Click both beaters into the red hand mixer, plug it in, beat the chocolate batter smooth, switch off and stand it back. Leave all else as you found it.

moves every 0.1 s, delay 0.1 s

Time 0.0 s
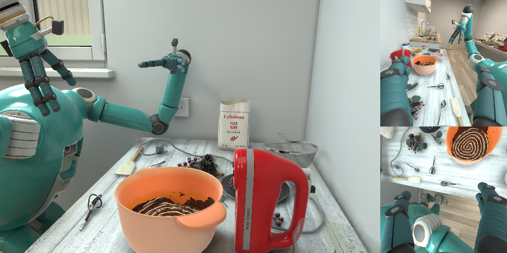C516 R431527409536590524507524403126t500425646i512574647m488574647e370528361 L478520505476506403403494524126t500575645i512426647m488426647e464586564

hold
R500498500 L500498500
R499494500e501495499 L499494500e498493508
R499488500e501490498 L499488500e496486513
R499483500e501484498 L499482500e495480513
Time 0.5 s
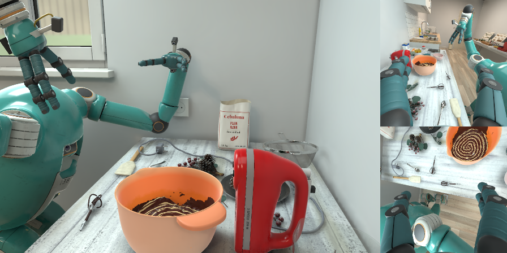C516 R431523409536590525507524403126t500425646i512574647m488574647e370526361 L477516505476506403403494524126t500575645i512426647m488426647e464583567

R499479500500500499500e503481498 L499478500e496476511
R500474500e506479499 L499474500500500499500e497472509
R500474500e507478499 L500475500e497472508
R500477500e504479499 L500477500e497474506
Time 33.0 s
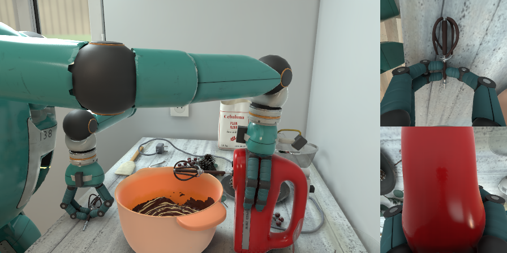C516 R530575389491600501488500401070t500457646i512543647m488546647e473513347 L438605413500600500600500499001t500511630i512493631m488493631e452540487

Lt500492494i500506496m500506496
Lt500484487i500513490m500513490
Lt500479481i500519486m500517486
L501500500t500479482
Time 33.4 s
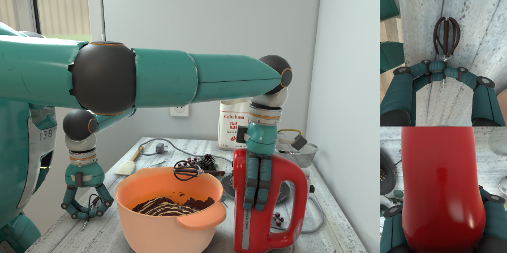C516 R530575389491600501488500401070t500457646i512543647m488546647e473513347 L438605413500600500600500499000t500510629i512494630m488494630e452540487

L501498500t500478482i500519488m500519486
L501495500
L501493500
L501492500t500478481
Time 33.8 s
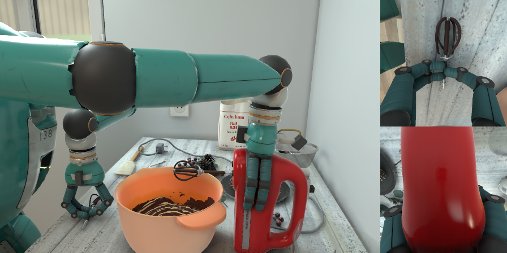C516 R530575389491600501488500401070t500457646i512543647m488546647e473513347 L438604413500600499600500499000t500509630i512495631m488494630e452540487

L501490500
L500487500
L500485500
L501485500
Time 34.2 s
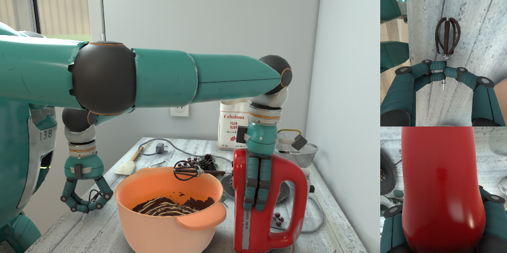C516 R530575389491600501488500401070t500457646i512543647m488546647e473513347 L438599414500600499600500499000t500509630i512495631m488494630e453537487

L501490500
hold
hold
hold
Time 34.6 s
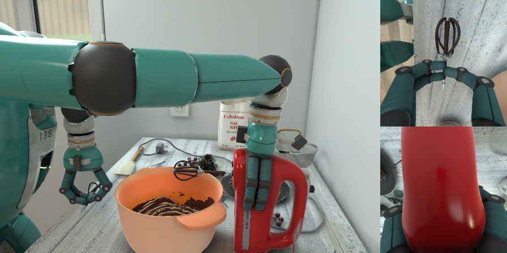C516 R530575389491600501488500401070t500457646i512543647m488546647e473513347 L438595414500600499600500499000t500509630i512495631m488494630e454536487

L510483508498491504500
L520466518496482507500
L524460523495479508500
L523461522494479509500
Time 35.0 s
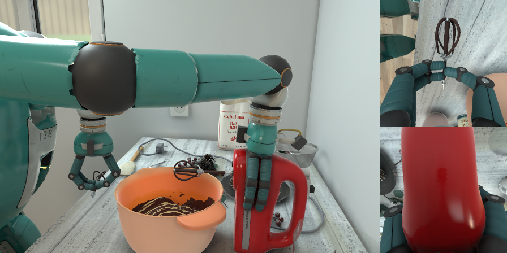C516 R530575389491600501488500401070t500457646i512543647m488546647e473513347 L445581421491599492597510523000t500509630i512495631m488494630e454532498

L523461520494479509500
L523462519494480509500
L524466515494480509500
L526471511494480509500
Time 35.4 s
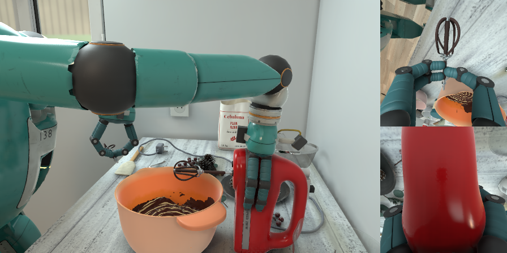C516 R530575389491600501488500401070t500457646i512543647m488546647e473513347 L454567427484597480585524547000t500509630i512495631m488494630e453527511

L527476505493481509500
L529480499492481509500i500519485
L530485493491481508500
L531490489491482508500
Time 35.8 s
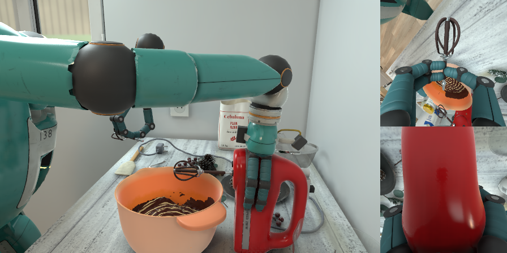C516 R530575389491600501488500401070t500457646i512543647m488546647e473513347 L468557426480590461562543566000t500509630i512495631m488494630e451526515

L532495483490482509500
L534499476489483509500
L535504472489483508500
L536507468489483507500
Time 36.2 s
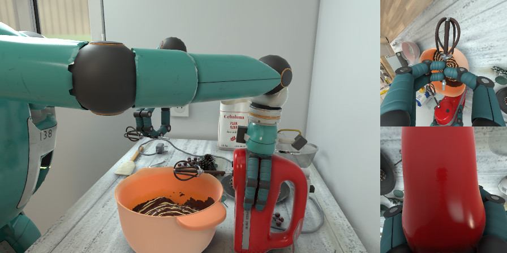C516 R530575389491600501488500401070t500457646i512543647m488546647e473513347 L482557415481579442537561571000t500509630i512495631m488494630e452530510

L536508467489483507500
L535509467489483508500
L535509468489484507500
L533509471491487505500
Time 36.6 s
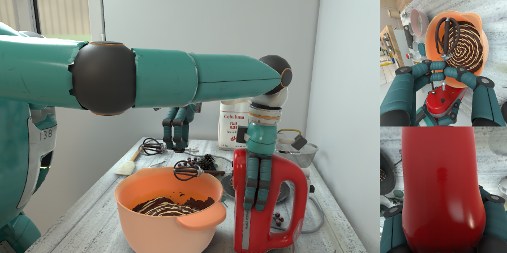C516 R530575389491600501488500401070t500457646i512543647m488546647e473513347 L496560403487568428515573567000t500509630i512495631m488494630e453535498

L528508478494492503500
L523507484
L514505491
hold
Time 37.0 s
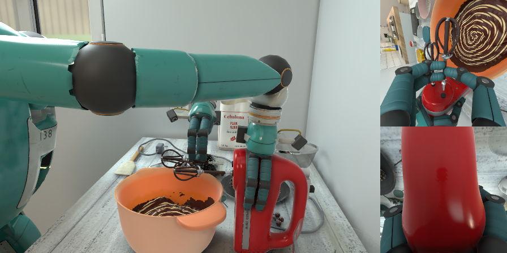C516 R530575389491600501488500401070t500457646i512543647m488546647e473513347 L505562396490564424508577564000t500509630i512495631m488494630e454534488

hold
hold
hold
hold
L503501501500498499500
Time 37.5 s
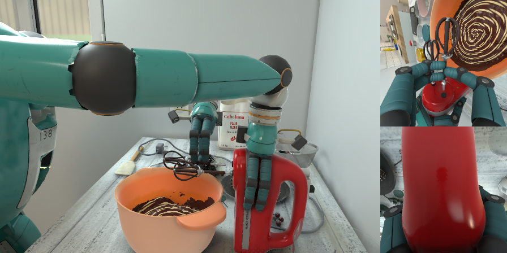C516 R530575389491600501488500401070t500457646i512543647m488546647e473513347 L505562396491564424508577564000t500509630i512495631m488494630e454534488

L506501501500496497500
L508501500
L509500499
L509500499
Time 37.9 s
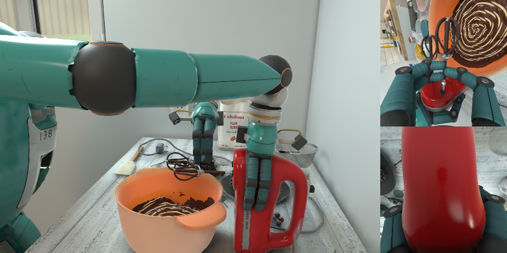C516 R530575389491600501488500401070t500457646i512543647m488546647e473513347 L509562396495564424508576564000t500509630i512495631m488494630e455534489

L508500499
L509500498
L510500498
L510501499
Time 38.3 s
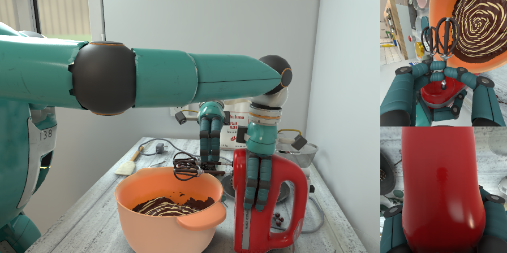C516 R530575389491600501488500401070t500457646i512543647m488546647e473513347 L512562395495564424508576564000t500509630i512495631m488494630e455532485

R499505500 L510501499
R498505500 L509500499
R497505500 L509500499
R495505501 L510500500
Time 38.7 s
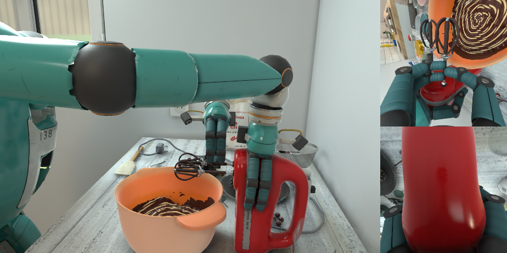C516 R531575388491600502487500401071t500456646i512543647m488546647e473513347 L514562395494564424508576564000t500509630i512495631m488494630e456530481

L511500500
L511501500
L509501501
R494506503 L505501502
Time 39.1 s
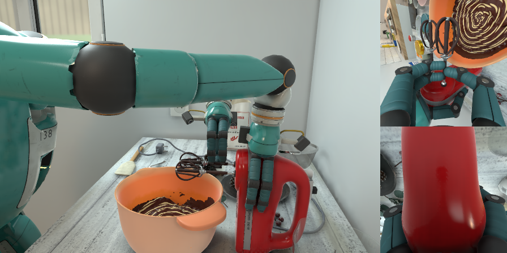C516 R531575388490599502487501401071t500456646i512543647m488546647e473513347 L514562395494564424508576564000t500509629i512495631m488494630e456529480

R496506503 L501501502
R497505502 L498501502
R498505501 L495500501
L495500501
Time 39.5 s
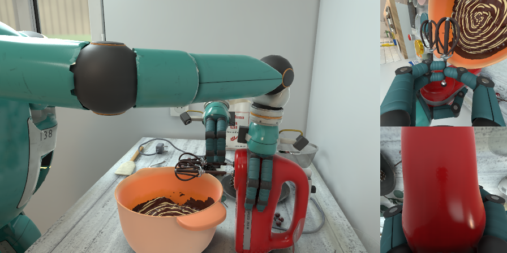C516 R531575389491600501488500401070t500457646i512543647m488546647e473513347 L513563395496564424508576564000t500509630i512495631m488494630e456531484

hold
hold
L499500500t500483486i500515489m500515490
L500500500t500494496i500505497m500505497
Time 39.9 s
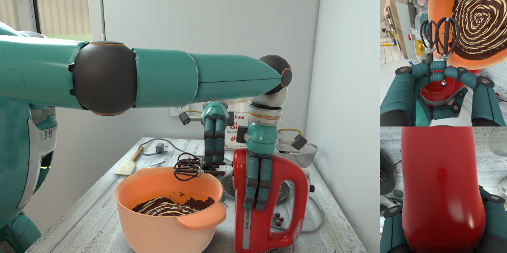C516 R531575389491600501488500401070t500457646i512543647m488546647e473513347 L513563395495564424508576564000t500509630i512495631m488494630e455531484

L500500500t500501500i500499500m500499500
L501500501t500502500i500498500m500498500
L502497504t500504500i500497500m500496500
L503493508t500505500i500496500m500495500
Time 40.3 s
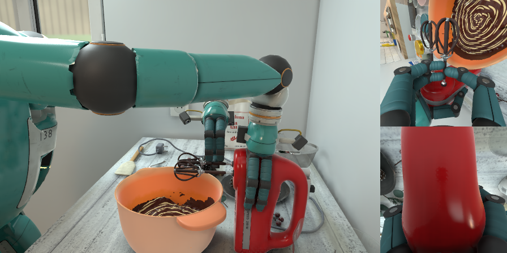C516 R531575389491600501488500401071t500457646i512543647m488546647e473513347 L513562396495564424508576564002t500511630i512493631m488492630e456530484

L502490513t500511500i500487500m500488500
R500504499 L502488515t500517500i500480500m500481500
R500498499 L502487517t500520504i500475506m500475507
R500490499 L500485517499502499500t500518507i500480507m500480508
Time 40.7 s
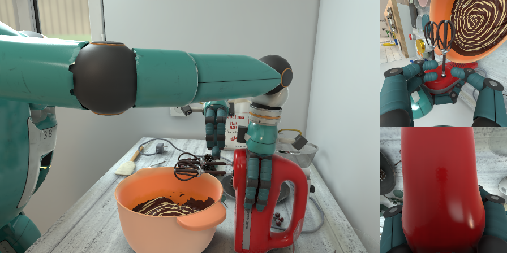C516 R531575389490600501488500401071t500456646i512543647m488545647e473513347 L514557402495564424508576564036t500528631i512475633m488474632e456529489

R500482499500500500500 L490480518496513493500t500511507
R500474501500500497500 L479475518493524487500
R499465501499500491500 L475473518491529483500i500498501
R500463500498500485500 L476475518491529482500
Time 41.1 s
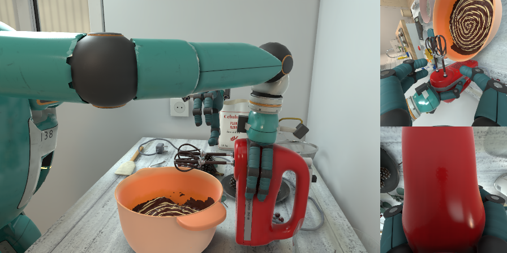C516 R531566388496600500488499401070t500457646i512543647m488546647e473508344 L507546410483559421538577550059t500539638i512463638m488463638e456528496

R500462500498500482500 L478477516491528481500e499500506
R497465500498500482500 L480479515491527481500
R496464500498500481500 L481481514491526481500
R494463500498500481500 L482480514491525480500
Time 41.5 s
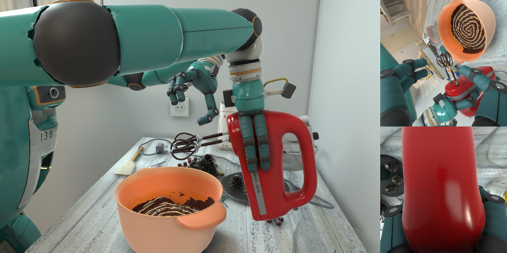C516 R531551388524597497488499401070t500457646i512543647m488546647e468500334 L498536416468556424574565517059t500539638i512462639m488462638e456527499

R492466501499499482500 L484483513491524479500
R491468503499498482500 L486483512492524479500
R490472507498496483500 L487485510492523479500
R489475510499492484500 L488486510492522478500
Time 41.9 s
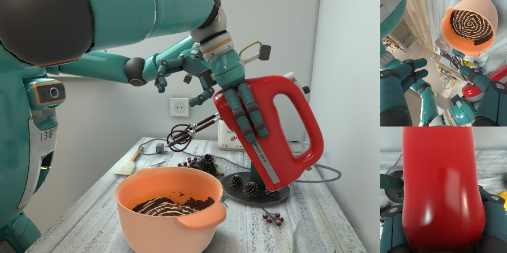C516 R528537389549587496491500400070t500457646i512543647m488546647e463495327 L491528422461559429591538481059t500539638i512462639m488462638e456523500

R488480513500489486500 L489487509492521478500
R488484514500487487500 L490487508492520478500
R488488516501486488500 L491489507493520478500e500489509
R488490516501485489500 L492490507493519477500e500489509
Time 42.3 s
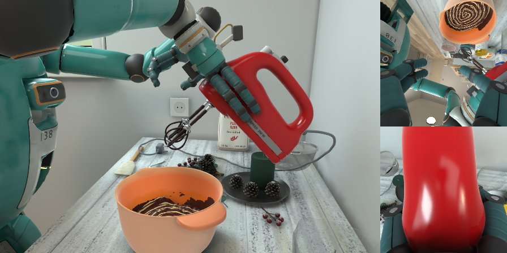C516 R523530397566574509513501401070t500457646i512543647m488545647e460494322 L487523426461565435585498447059t500539638i512462639m488462638e457520503

R487492515502485490500 L493491506493518477500e499492507
R486493514502484490500 L494492505493518477500e499489510
R485496513503484491500 L495493504494518477500e499489510
R484498511503484491500 L496494503494517477500e499494507
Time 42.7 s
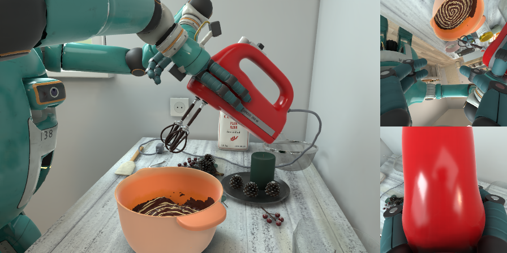C516 R518528403572564528536501407070t500457646i512543647m488545647e455495316 L485519428468572438561466429059t500539638i512462639m488462638e456516507

R483499510504484491500 L497494502495517477500e499497505
R483501509505483491500 L498495501495516477500
R483504507505484491500 L499495499495516477500
R483505505506484491500 L500496499496516477500
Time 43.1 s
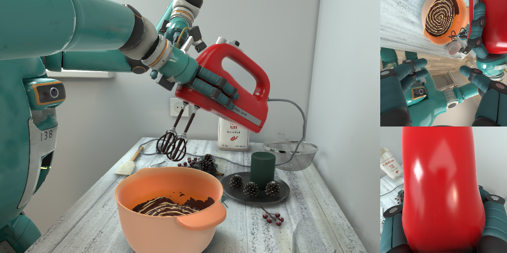C516 R511530407570551549557500418070t500457646i512543647m488545647e448497308 L484517428479577439526445421059t500539638i512462639m488462638e455515509

R482510502507485491500 L500497498497516477500
R482513499507486491500 L500498498497515478500
R485514498506490493500 L500499497498511483500
R490512497506494495500 L501499498498508488500
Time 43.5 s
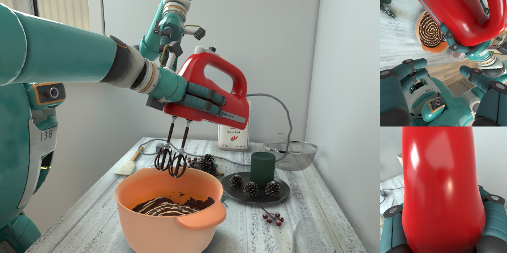C516 R504535407566540564570500428070t500457646i512543647m488545647e438501301 L485516427490579440496439421059t500539638i512462639m488462638e455515511

R492512497505496495500 L501499498499506490500
R492513498504496495500e490524494 L501500498499506491500
R492513498505496495500e487537493 L500500498499506491500
R493516496505498495500e482550493 L500500497500506490500
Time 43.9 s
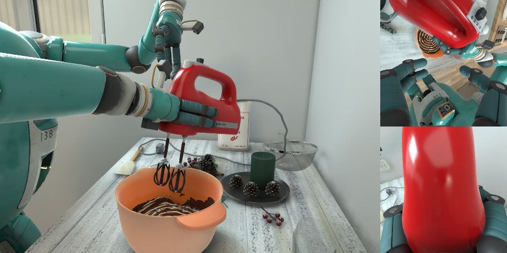C516 R501542406564529571574500433070t500457646i512543647m488546647e433512297 L486516426496579439478440423059t500539638i512462639m488462638e455515511

R493517494505499495500e477556495 L501499497500507490500
R494518494505499495500e474557498 L501499496500507490500
R495518494506500495500e472553502 L501500496500507490500
R493525493507500494500e464558506 L502500495500509486500
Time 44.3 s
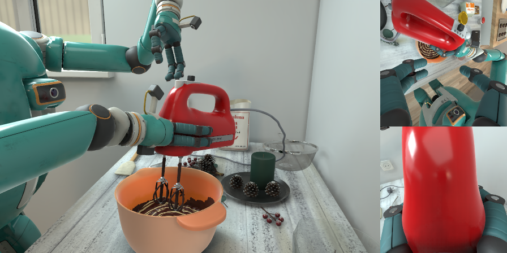C516 R499550403565521573574500433070t500457646i512543647m488545647e423535297 L487516425501580440463444426059t500539638i512462639m488462638e455515511

R490535491508499493500e454562512 L503500493500512481500
R492531491506500494500e463544511 L504502491501514479500
R496510496 L504499488502516478500
L506501487503516479500
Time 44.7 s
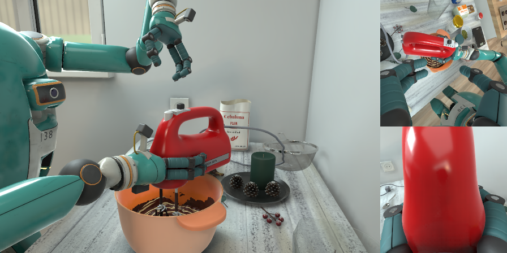C516 R496561400567510574574499433070t500457646i512543647m488545647e409553300 L489516420514578439430465438059t500539638i512462639m488462638e455516510

L506502487504515479500
R500497501501500500500 L506501486504515479500
L506501485505516480500
L506500483506516481500
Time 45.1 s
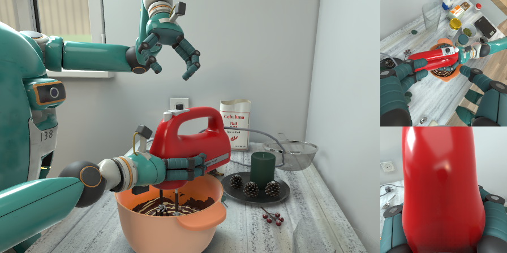C516 R496561400567510574574500433070t500457646i512543647m488545647e409553300 L492517414523577440412490453059t500539638i512462639m488462638e456514507

L506501482507516481500
L506501481508516482500
L506500480508517483500
L504500485506512488500
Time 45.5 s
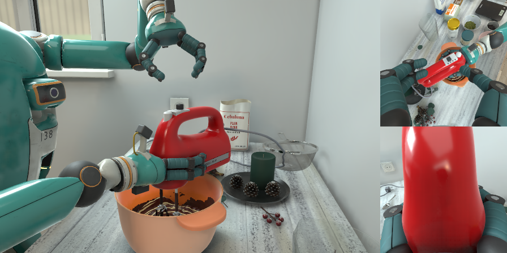C516 R496561400567510574574500433070t500457646i512543647m488545647e409553300 L495517406529577443405519477059t500539638i512462639m488462638e458511501

L502500494503505495500
hold
hold
hold
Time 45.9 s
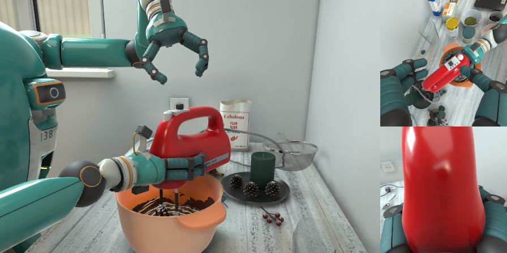C516 R496561400567510574574500433070t500457646i512543647m488545647e409553300 L496517405530577444405524482059t500539638i512462639m488462638e458510499

L499500500
hold
R499497501 L498500500
hold
L498499501
hold
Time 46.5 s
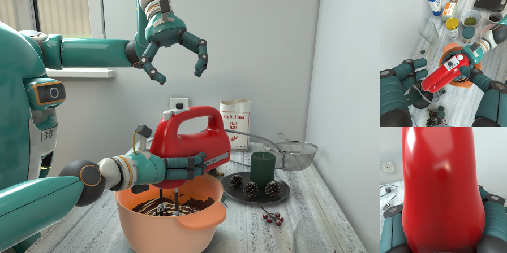C516 R496561401567510574574500433070t500457646i512543647m488545647e409553300 L495517405530577444405524482059t500539638i512462639m488462638e458510500

hold
L504506492
L509511485
L510513483
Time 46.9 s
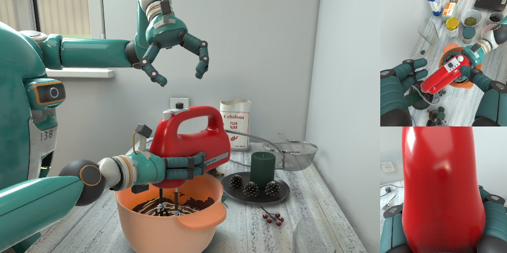C516 R496561401567510574574500433070t500457646i512543647m488545647e409553300 L497520402530577444405524482059t500539638i512462639m488462638e458510497

L509514485
L506514491e500511491
L503514496
L502508500
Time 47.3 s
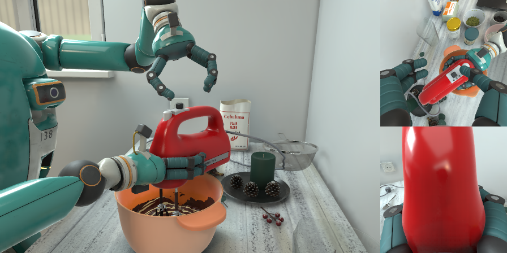C516 R496561401567510574574500433070t500457646i512543647m488545647e409553300 L500526397530577444405524482059t500539638i512462639m488462638e459514493

L502503503
L503500505
L504500506
L505499507
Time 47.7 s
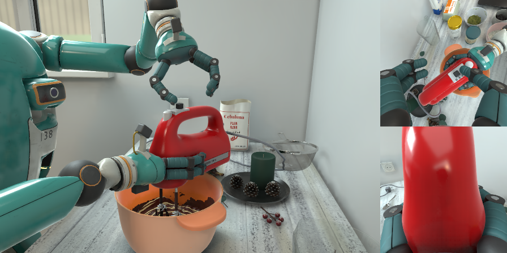C516 R496561401567510574574500433070t500457646i512543647m488545647e409553300 L502527399530577444405524482059t500539638i512462639m488462638e458515494

L506499507
L506499507
L506500507
L503500504
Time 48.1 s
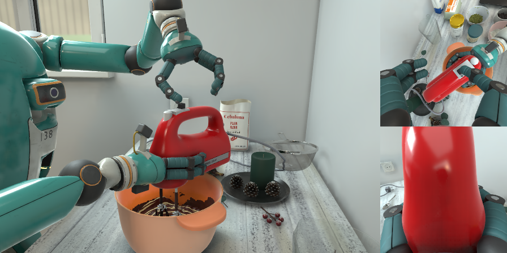C516 R496561401567511574574500433070t500457646i512543647m488545647e409553300 L504527402530577444405524482061t500540638i512462639m488462638e458515496

L500499501
L495495496t500498499
L491491491
L487487487
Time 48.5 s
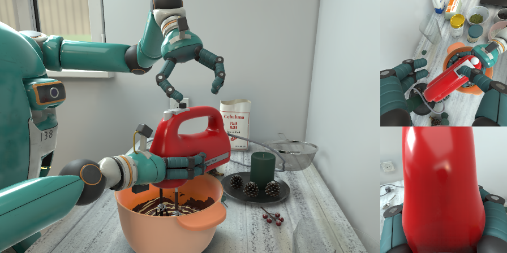C516 R496561401567511574574500433070t500457646i512543647m488545647e409553300 L503525400530577444405524482059t500539637i512462639m488462638e459513495

L487486487
L492490492t500501500
L497496497
hold
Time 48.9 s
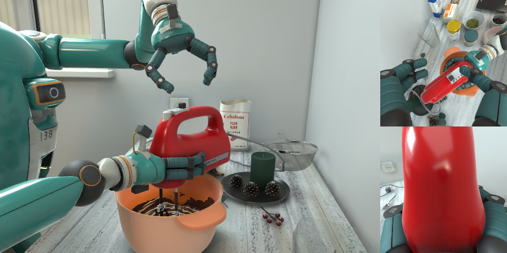C516 R496561401567510574574500433070t500457646i512543647m488545647e409553300 L500521397530577444405524482060t500539637i512462639m488462638e459510492

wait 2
Lt500505504i500495504m500495504
Lt500517509i500484508m500483508
L499500500t500526509i500473508m500473508
Lt500526505i500476505m500476505
